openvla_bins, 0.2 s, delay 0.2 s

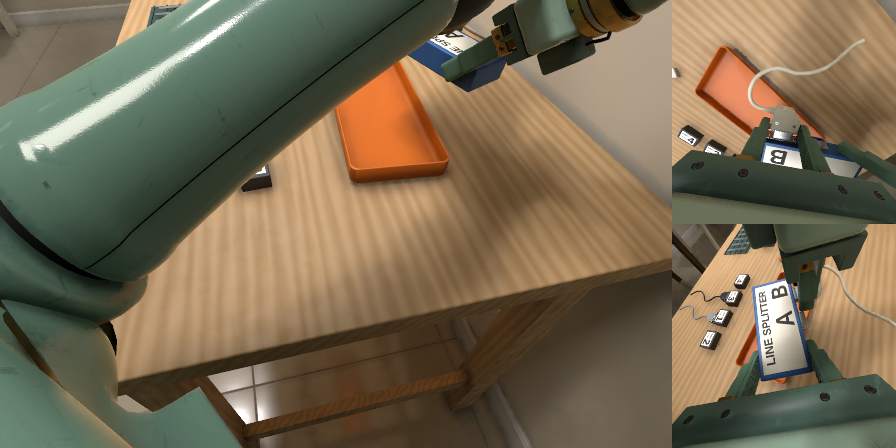R 159 -188 423, -47 3 88, 79 -43 44, 60. L 138 -268 481, -8 62 78, 60 66 -45, 39. Camera 341, 0 -65 -76

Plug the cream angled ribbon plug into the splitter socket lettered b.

128 128 128 128 128 128 115 127 128 128 128 128 128 0
